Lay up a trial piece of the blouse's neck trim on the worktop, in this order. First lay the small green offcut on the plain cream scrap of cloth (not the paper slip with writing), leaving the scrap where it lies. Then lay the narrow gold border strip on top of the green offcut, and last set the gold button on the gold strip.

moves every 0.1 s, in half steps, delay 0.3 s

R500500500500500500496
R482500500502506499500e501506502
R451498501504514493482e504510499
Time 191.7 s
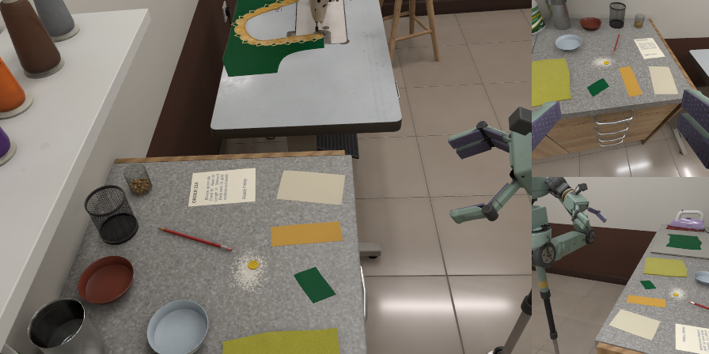C544 R550639385422557527526491596120e594675313

R424498498507520489500e487512503
R410496499509524490472e456516510
R403496500509528490500e432520517
R402494499509528488472e427514520
R402496499509526488500
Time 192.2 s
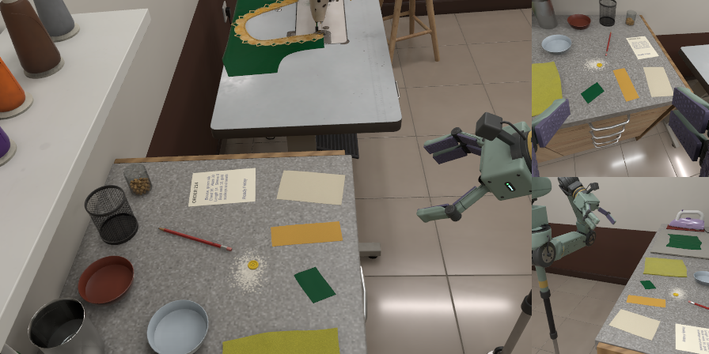C544 R539639385429560537536486592102e594677313

R405496500509524490482
R403496500509526490500
R410496499509524490500e438492528
R418496499508522492500e446484526
R428494499506518493500e453486526
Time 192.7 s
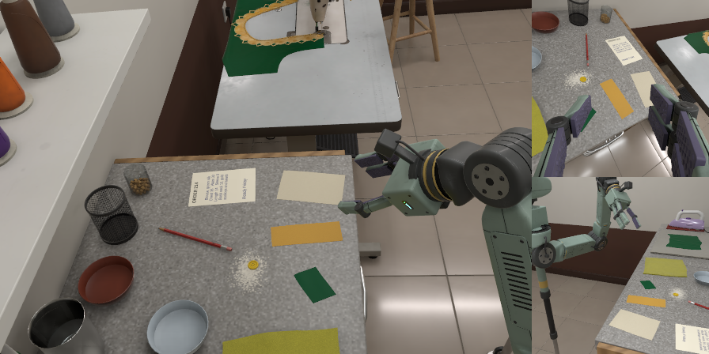C544 R513638385448563558555473579063e575680319

R451496501505512495500e469488517
Re486496509
R496500499
hold
hold
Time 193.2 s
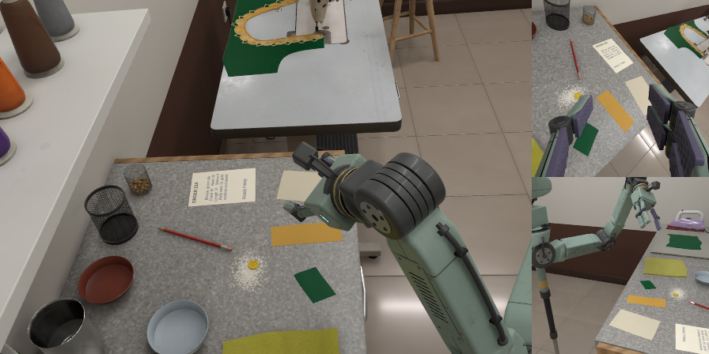C544 R496637385464563569565464567062e561676326

R500502500e502502499
R500512500e500510498
R500524500e500524500
R500534500e500534500
R502542500e500542500
R500556500e500552500
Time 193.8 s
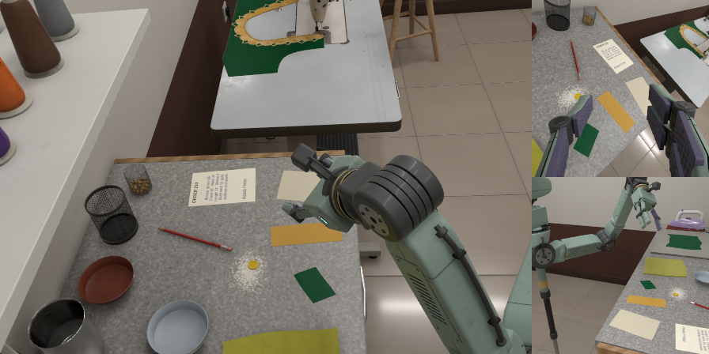C544 R496638385463562569565464567062e561678326

R498554500e500552500
R500548500e500548500
R502546500e500546500
R500548500e500546500
R498544500e500542500
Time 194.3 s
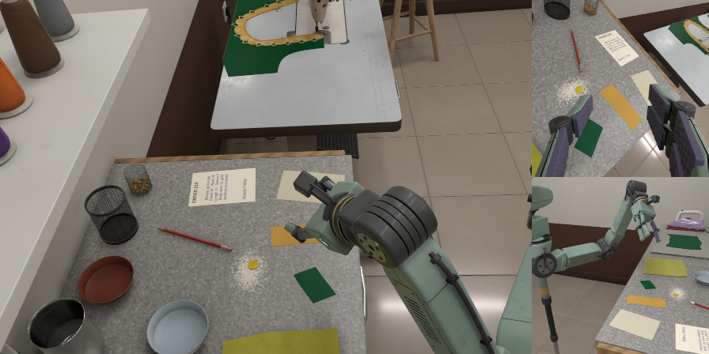C544 R496650385463562569565464567062e561690326

R500540500e500540500
R500538500e500538500
R500538500e498536500
R500540500e498540500
R500544500e500544500
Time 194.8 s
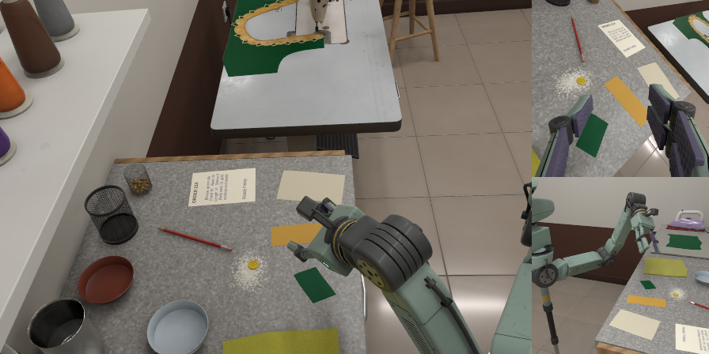C544 R496662385463562569565464567062e561701326

R500542500e500542500
R500544500e500542500
R500542500e500540500
R500538500e500538500
R500534500e498534501
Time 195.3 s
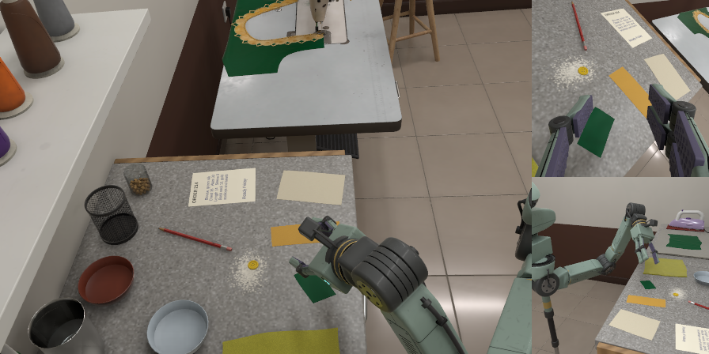C544 R496672385463562569565464567062e561713326

R500526500e496526501
R500516500
hold
hold
hold
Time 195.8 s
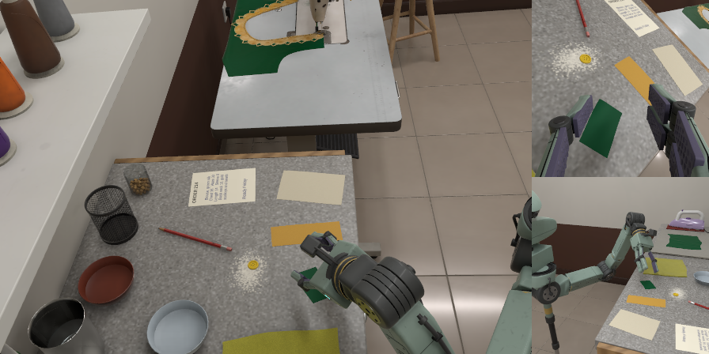C544 R496682385463562569565464567062e561722326

hold
hold
R500516498498502501463
R500530498497506503500
R500538498497506505500
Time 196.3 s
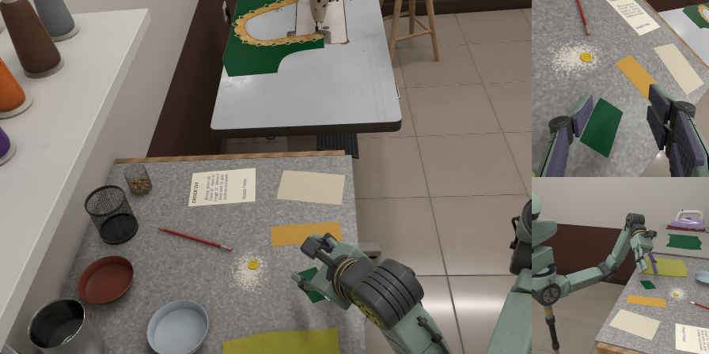C544 R496683385463562569565464567062e561723326

R500538500497506505500
R500536500497504505500
R498536500499504506500e485548519
R499530498e477548525
R500522500500502500495e483532519
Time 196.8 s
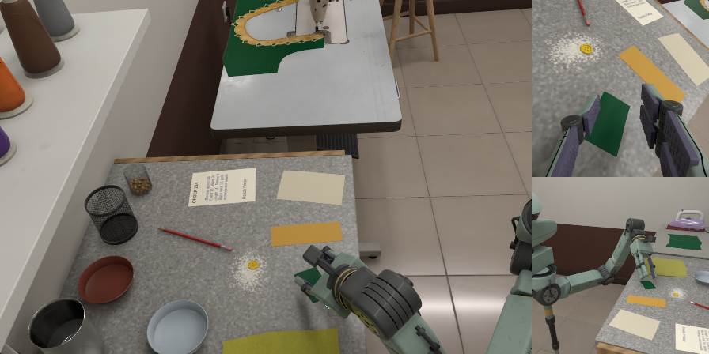C544 R496690385464563569569468565042e562729326

R500508500501498496500e500506502
R498508501502494490492e508496494
R496508499505490489500e510496492
R496508499505490487491
R496508499505488487500
